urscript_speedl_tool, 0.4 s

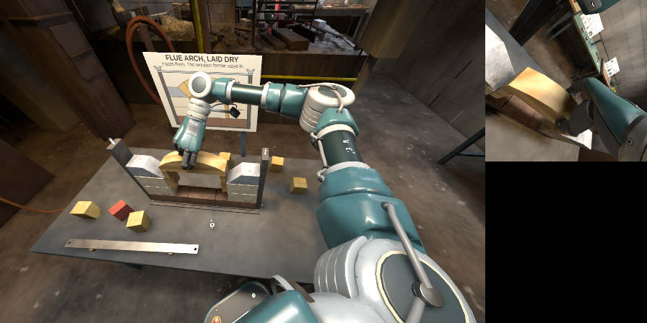R -169 396 360, -34 94 4, -9 1 -100, 44, tips 15 17 124, 23 75 126, 6 75 125, -11 43 56, -22 42 51. Base. Camera 683, 0 75 66, 100 0 0

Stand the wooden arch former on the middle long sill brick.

speedl(in_tool([0.002, 0.001, 0.011, 0.00, 0.00, 0.00]), a=5)
rq_move(178)
set_thumb([0.000, 0.000, 0.000])
set_index([0.000, 0.000, 0.000])
set_middle([0.000, 0.000, 0.000])
set_ring([0.000, 0.000, 0.000])
set_little([0.000, 0.000, 0.000])
set_base([0.000, 0.000, 0.000])
